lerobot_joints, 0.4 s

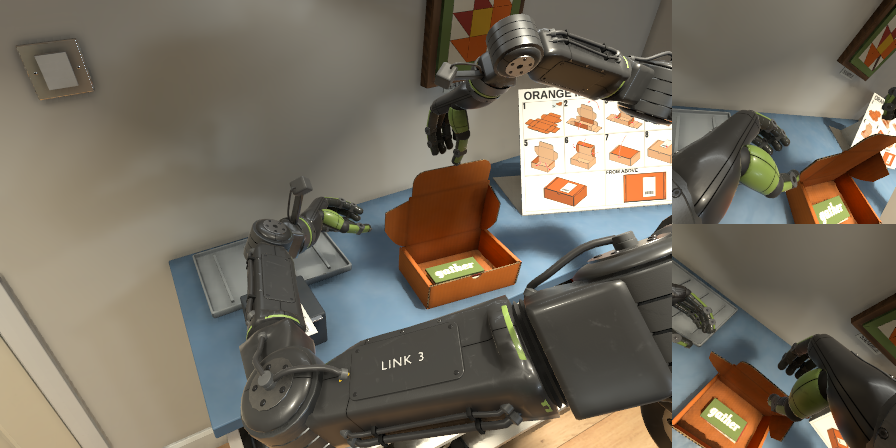R joints 86 9 -70 92 52 -101 71, 514 40 262, -4 -1 -100, 100 2 -4, 36, tips 15 21 125, 21 73 125, 4 72 125, -13 73 122, -27 75 109. L joints 40 50 -42 78 126 -47 2, 552 199 142, -15 -91 -39, -99 16 1, 36, tips 15 -22 124, 21 -72 125, 4 -73 125, -12 -73 122, -28 -76 110. Torso joints 384. Base. Camera -57 514 620, 75 -33 -58, -42 -91 -4
{"right_j1.pos": 86.1, "right_j2.pos": 8.8, "right_j3.pos": -70.1, "right_j4.pos": 91.9, "right_j5.pos": 51.6, "right_j6.pos": -100.9, "right_j7.pos": 71.1, "right_grip.pos": 38, "right_thumb_x.pos": 15.0, "right_thumb_y.pos": 21.2, "right_thumb_z.pos": 124.5, "right_index_x.pos": 21.1, "right_index_y.pos": 72.6, "right_index_z.pos": 125.5, "right_middle_x.pos": 4.2, "right_middle_y.pos": 72.4, "right_middle_z.pos": 125.1, "right_ring_x.pos": -12.5, "right_ring_y.pos": 73.2, "right_ring_z.pos": 121.6, "right_little_x.pos": -27.4, "right_little_y.pos": 75.4, "right_little_z.pos": 109.0, "left_j1.pos": 40.0, "left_j2.pos": 50.2, "left_j3.pos": -42.5, "left_j4.pos": 77.6, "left_j5.pos": 126.0, "left_j6.pos": -47.1, "left_j7.pos": 1.6, "left_grip.pos": 37, "left_thumb_x.pos": 14.9, "left_thumb_y.pos": -21.6, "left_thumb_z.pos": 124.1, "left_index_x.pos": 20.6, "left_index_y.pos": -72.4, "left_index_z.pos": 125.1, "left_middle_x.pos": 4.3, "left_middle_y.pos": -72.6, "left_middle_z.pos": 124.8, "left_ring_x.pos": -12.4, "left_ring_y.pos": -73.3, "left_ring_z.pos": 121.6, "left_little_x.pos": -27.6, "left_little_y.pos": -75.6, "left_little_z.pos": 109.5, "t1.pos": 383.9, "forward.pos": 0.0, "left.pos": 0.0, "turn_left.pos": 0.0}

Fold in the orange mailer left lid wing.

{"right_j1.pos": 88.4, "right_j2.pos": 2.3, "right_j3.pos": -73.5, "right_j4.pos": 84.0, "right_j5.pos": 51.9, "right_j6.pos": -97.4, "right_j7.pos": 72.5, "right_grip.pos": 38, "right_thumb_x.pos": 15.2, "right_thumb_y.pos": 20.7, "right_thumb_z.pos": 124.5, "right_index_x.pos": 21.1, "right_index_y.pos": 72.0, "right_index_z.pos": 125.4, "right_middle_x.pos": 4.2, "right_middle_y.pos": 72.5, "right_middle_z.pos": 125.9, "right_ring_x.pos": -12.5, "right_ring_y.pos": 73.2, "right_ring_z.pos": 121.6, "right_little_x.pos": -27.5, "right_little_y.pos": 75.5, "right_little_z.pos": 109.0, "left_j1.pos": 37.9, "left_j2.pos": 47.3, "left_j3.pos": -40.3, "left_j4.pos": 73.0, "left_j5.pos": 129.7, "left_j6.pos": -49.3, "left_j7.pos": -3.2, "left_grip.pos": 37, "left_thumb_x.pos": 15.0, "left_thumb_y.pos": -21.3, "left_thumb_z.pos": 124.1, "left_index_x.pos": 20.6, "left_index_y.pos": -72.5, "left_index_z.pos": 125.2, "left_middle_x.pos": 4.3, "left_middle_y.pos": -72.7, "left_middle_z.pos": 124.8, "left_ring_x.pos": -12.5, "left_ring_y.pos": -73.5, "left_ring_z.pos": 121.6, "left_little_x.pos": -27.6, "left_little_y.pos": -75.5, "left_little_z.pos": 109.5, "t1.pos": 382.8, "forward.pos": -0.1, "left.pos": 0.0, "turn_left.pos": 0.0}
